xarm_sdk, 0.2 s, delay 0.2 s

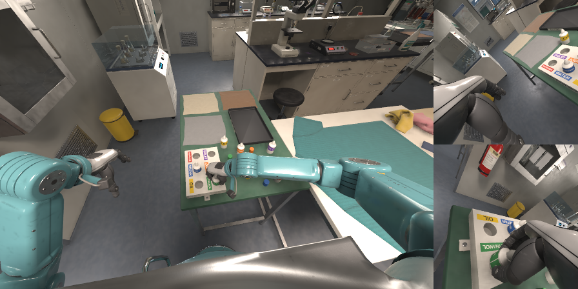R 403 -48 853, 0 0 -100, 69 73 0, 29, tips 15 24 124, 21 68 125, 4 68 125. L 379 254 1020, 0 0 -100, -100 0 0, 96, tips 15 12 123, 21 -106 124, 4 -106 125. Base. Head -8 50. Camera 122 -11 1427, 64 -9 -77, -14 -99 0
right.set_servo_cartesian([403.2, -47.5, 852.9, 179.8, 0.1, 136.6])
right.set_gripper_position(253)
right.move_thumb(14.9, 24.4, 124.3)
right.move_index(21.3, 67.7, 125.4)
right.move_middle(3.9, 68.1, 125.5)
left.set_servo_cartesian([378.5, 254.1, 1020.1, 180.0, 0.0, -90.0])
left.set_gripper_position(850)
left.move_thumb(15.1, 12.0, 123.1)
left.move_index(21.2, -105.7, 124.2)
left.move_middle(4.1, -106.2, 125.3)
base.move(0.0, 0.0, 0.0)
head.move(-8.0, 50.0)

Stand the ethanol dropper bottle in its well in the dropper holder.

right.set_servo_cartesian([403.0, -47.8, 852.0, 179.9, 0.0, 136.6])
right.set_gripper_position(293)
right.move_thumb(14.7, 21.8, 124.7)
right.move_index(21.2, 70.2, 125.6)
right.move_middle(3.8, 70.5, 125.5)
left.set_servo_cartesian([378.7, 254.1, 1019.9, 179.9, 0.0, -90.0])
head.move(-8.1, 50.0)
